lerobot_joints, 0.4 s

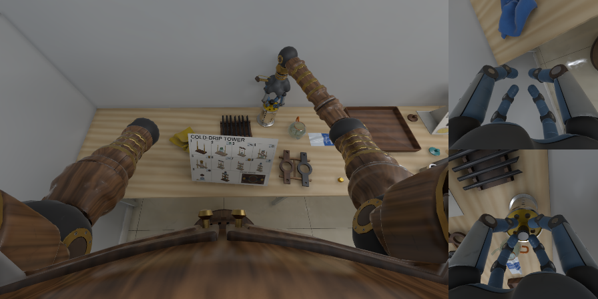R joints 37 53 -67 70 47 -95 82, 795 -293 176, 0 0 -100, 52 -85 0, 38, tips 0 -28 179, 28 0 178, 0 29 179, -29 0 179. L joints 1 55 124 140 -14 -106 -35, 205 612 212, 37 31 -87, 33 -93 -19, 38, tips 0 29 179, 29 0 179, 0 -29 179, -29 0 179. Torso joints 528. Base. Camera 100 -1 952, 45 -1 -89, -2 -100 0
{"right_j1.pos": 36.5, "right_j2.pos": 53.2, "right_j3.pos": -66.6, "right_j4.pos": 70.0, "right_j5.pos": 47.4, "right_j6.pos": -95.2, "right_j7.pos": 81.9, "right_grip.pos": 19, "right_thumb_x.pos": 0.0, "right_thumb_y.pos": -28.3, "right_thumb_z.pos": 178.6, "right_index_x.pos": 28.1, "right_index_y.pos": -0.3, "right_index_z.pos": 178.4, "right_middle_x.pos": 0.2, "right_middle_y.pos": 29.2, "right_middle_z.pos": 178.7, "right_ring_x.pos": -29.0, "right_ring_y.pos": -0.2, "right_ring_z.pos": 178.7, "left_j1.pos": 1.0, "left_j2.pos": 54.6, "left_j3.pos": 123.7, "left_j4.pos": 139.8, "left_j5.pos": -14.4, "left_j6.pos": -106.4, "left_j7.pos": -34.9, "left_grip.pos": 19, "left_thumb_x.pos": 0.0, "left_thumb_y.pos": 28.9, "left_thumb_z.pos": 179.0, "left_index_x.pos": 28.9, "left_index_y.pos": 0.0, "left_index_z.pos": 178.8, "left_middle_x.pos": -0.1, "left_middle_y.pos": -28.6, "left_middle_z.pos": 178.8, "left_ring_x.pos": -28.8, "left_ring_y.pos": 0.0, "left_ring_z.pos": 178.8, "t1.pos": 527.7, "forward.pos": 0.0, "left.pos": 0.0, "turn_left.pos": 0.0}

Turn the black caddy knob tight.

{"right_j1.pos": 38.7, "right_j2.pos": 58.4, "right_j3.pos": -75.8, "right_j4.pos": 70.2, "right_j5.pos": 55.4, "right_j6.pos": -90.9, "right_j7.pos": 39.2, "right_grip.pos": 20, "right_thumb_x.pos": 0.0, "right_thumb_y.pos": -28.5, "right_thumb_z.pos": 178.0, "right_index_x.pos": 27.6, "right_index_y.pos": -0.3, "right_index_z.pos": 178.3, "right_middle_x.pos": 0.5, "right_middle_y.pos": 29.1, "right_middle_z.pos": 178.2, "right_ring_x.pos": -29.7, "right_ring_y.pos": -0.2, "right_ring_z.pos": 178.2, "left_j1.pos": 1.0, "left_j2.pos": 54.6, "left_j3.pos": 123.6, "left_j4.pos": 139.9, "left_j5.pos": -14.5, "left_j6.pos": -106.5, "left_j7.pos": -34.9, "left_grip.pos": 19, "left_thumb_x.pos": 0.0, "left_thumb_y.pos": 28.6, "left_thumb_z.pos": 179.3, "left_index_x.pos": 28.8, "left_index_y.pos": 0.0, "left_index_z.pos": 179.2, "left_middle_x.pos": -0.1, "left_middle_y.pos": -28.6, "left_middle_z.pos": 179.2, "left_ring_x.pos": -28.7, "left_ring_y.pos": 0.0, "left_ring_z.pos": 179.3, "t1.pos": 526.9, "forward.pos": 0.0, "left.pos": -0.1, "turn_left.pos": 0.0}
